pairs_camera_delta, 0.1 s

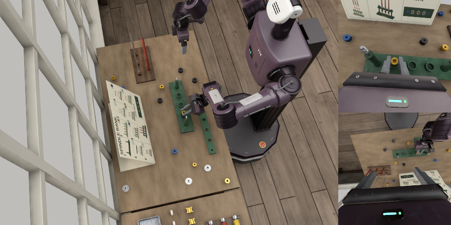R 58 -341 1575, 2 40 92, 20 90 -39, 110. L 84 -4 1831, -68 42 60, -21 -89 40, 21. Base. Camera 1744, -2 -40 -92

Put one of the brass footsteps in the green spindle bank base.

R: position x=+0 y=+0 z=+0 | L: position x=+1 y=+1 z=+4 rotation rx=-0.1 ry=+0.0 rz=+0.0 grip=-21 | base forward=+0 left=+0 turn_left=+0.0
